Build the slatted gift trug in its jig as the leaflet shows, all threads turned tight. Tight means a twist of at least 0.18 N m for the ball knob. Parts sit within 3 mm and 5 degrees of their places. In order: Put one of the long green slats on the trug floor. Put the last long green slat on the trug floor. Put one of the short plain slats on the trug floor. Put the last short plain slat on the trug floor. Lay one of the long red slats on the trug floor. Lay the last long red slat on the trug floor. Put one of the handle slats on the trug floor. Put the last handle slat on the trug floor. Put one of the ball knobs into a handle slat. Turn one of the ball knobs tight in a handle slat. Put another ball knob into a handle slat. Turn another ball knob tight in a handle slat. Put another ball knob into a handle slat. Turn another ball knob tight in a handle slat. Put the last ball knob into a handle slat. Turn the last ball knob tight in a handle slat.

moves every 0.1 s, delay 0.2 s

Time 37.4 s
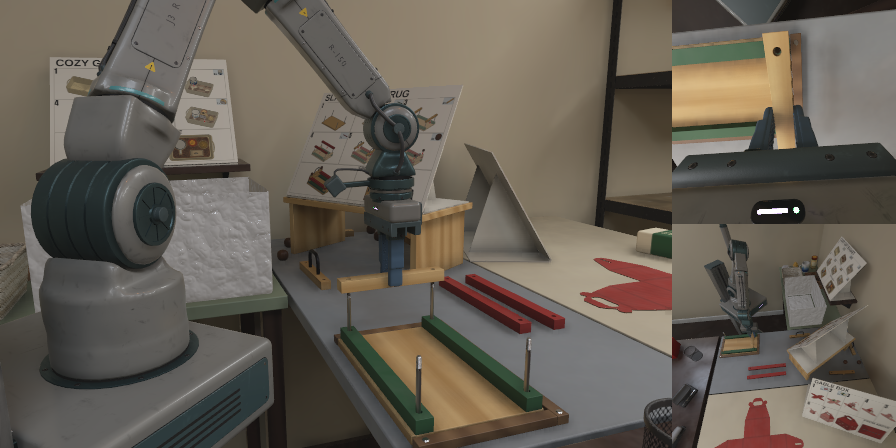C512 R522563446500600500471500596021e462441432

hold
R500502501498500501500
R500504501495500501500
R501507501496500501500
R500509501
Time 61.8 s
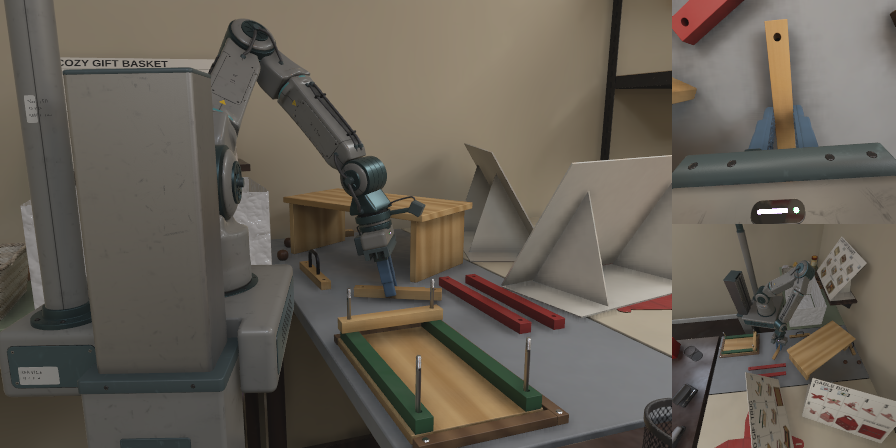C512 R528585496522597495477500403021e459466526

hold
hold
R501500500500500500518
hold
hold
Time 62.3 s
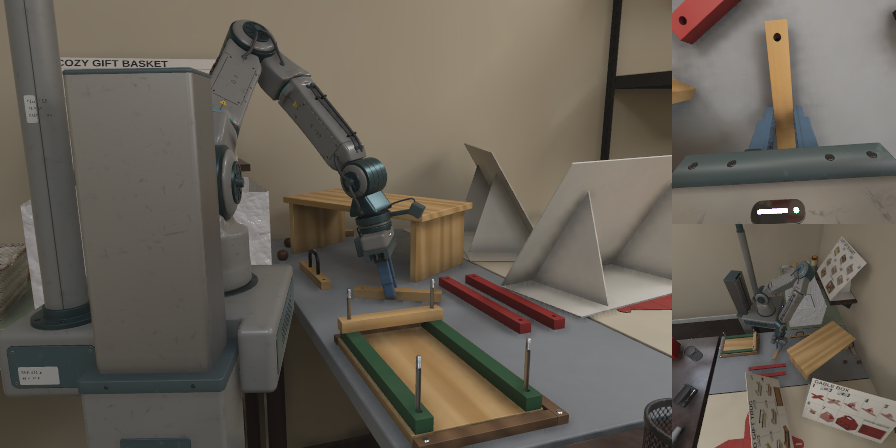C512 R528585496522597495477500403021e460466527

hold
R498493503500498500500
R495480509501494499500
R493466518502490498510
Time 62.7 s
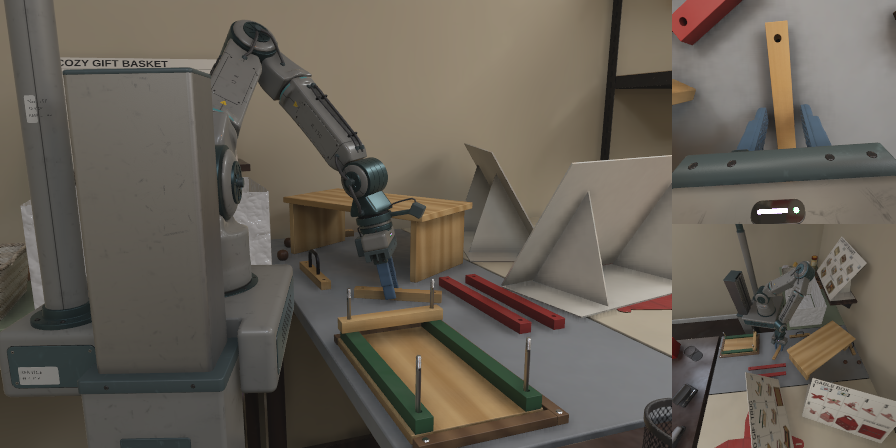C512 R528586496522597495477500403039e460466527

R491458525503486498500
R491456531504484498500
R490456534504483498500
R490457536505483498500
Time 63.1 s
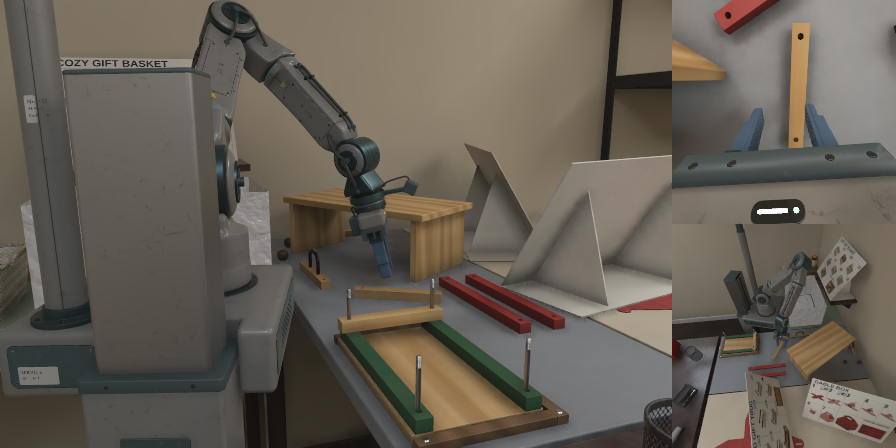C512 R526573503524597500490503401049e450457519

R491458538505483497500
R494461542504483497500
R497466546504483497500
R500474550503484497500
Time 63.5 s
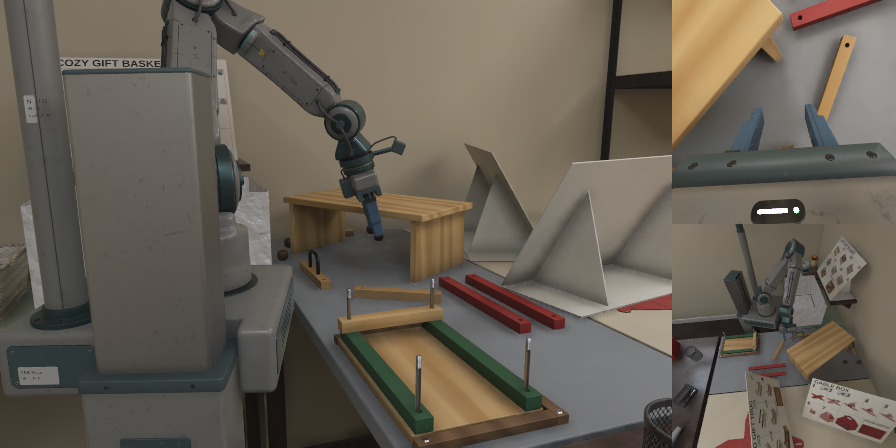C512 R522556517526596513514509401049e436447506

R504481553502485497500
R507488555501485497500
R508493556501486497500
R509496556502486497500
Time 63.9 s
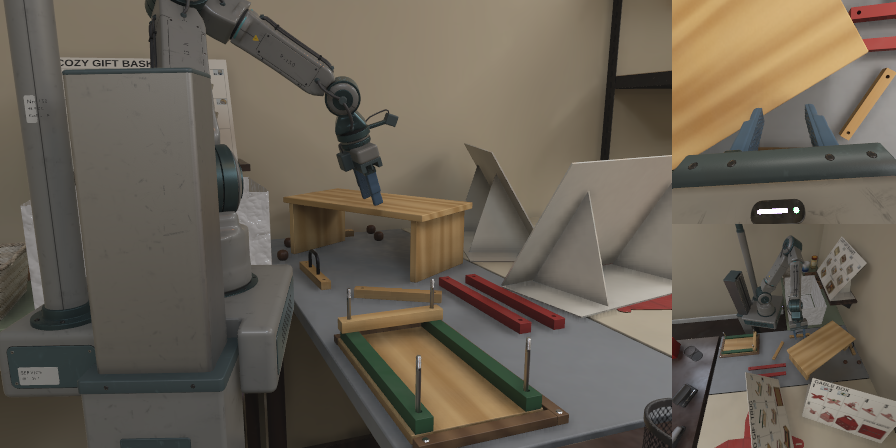C512 R522544537526594523537512408049e432446504

R508498556502486497500e513515522
R508499556502486497500e515516522
R508500557502486497500e516518522
R509500556503485498500e519519521
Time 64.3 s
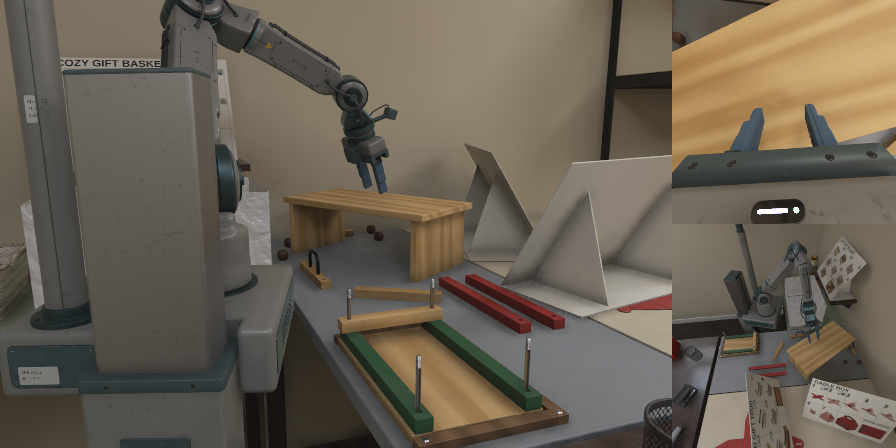C512 R526542560525592529555511417049e437451512

R509500556503485498500e520520522
R508502556502486497500
R507504556502486497500
R507508555503486498500
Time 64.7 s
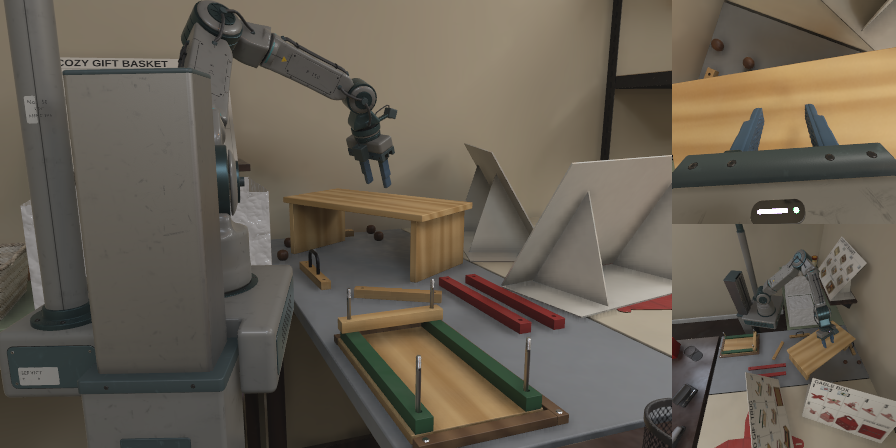C512 R529541583521591536571511431049e444460522

R506514554503485499500
R504521552502485500500
R501527550502485500500
R499531547503485501500
